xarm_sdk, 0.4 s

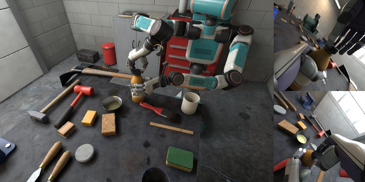R 598 -299 194, -10 -3 -99, 31 -95 0, 29, tips 15 24 122, 21 69 123, 3 69 123, -12 64 120, -28 65 108. L 596 -319 115, -9 -98 -18, -100 10 0, 51, tips 15 -17 121, 21 -91 122, 4 -76 123, -12 -81 120, -28 -94 102. Camera 1171 -63 595, -70 -29 -65, -37 93 -2
right.set_servo_cartesian([598.1, -298.9, 193.5, -179.7, 5.9, 17.9])
right.set_gripper_position(269)
right.move_thumb(14.9, 24.3, 122.0)
right.move_index(20.9, 69.0, 122.5)
right.move_middle(3.5, 68.5, 122.9)
right.move_ring(-12.3, 63.9, 119.8)
right.move_little(-27.6, 65.5, 107.7)
left.set_servo_cartesian([595.8, -319.4, 114.6, -178.5, -79.7, -97.0])
left.set_gripper_position(465)
left.move_thumb(15.4, -17.3, 121.5)
left.move_index(21.0, -90.6, 122.5)
left.move_middle(3.9, -75.7, 122.8)
left.move_ring(-12.3, -81.3, 119.7)
left.move_little(-28.1, -93.6, 102.4)

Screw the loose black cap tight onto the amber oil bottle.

right.set_servo_cartesian([598.3, -299.2, 192.9, -179.8, 6.0, 17.9])
right.set_gripper_position(297)
right.move_thumb(14.7, 23.4, 122.0)
right.move_index(20.9, 71.3, 122.9)
right.move_middle(3.3, 70.8, 123.3)
right.move_ring(-12.3, 65.4, 119.8)
right.move_little(-27.6, 67.0, 107.7)
left.set_servo_cartesian([595.9, -319.4, 114.6, -178.7, -79.6, -96.8])
left.set_gripper_position(327)
left.move_thumb(19.6, -58.5, 105.1)
left.move_index(20.5, -77.7, 123.6)
left.move_middle(4.5, -61.9, 119.1)
left.move_ring(-11.7, -78.4, 119.5)
left.move_little(-28.1, -92.7, 102.7)
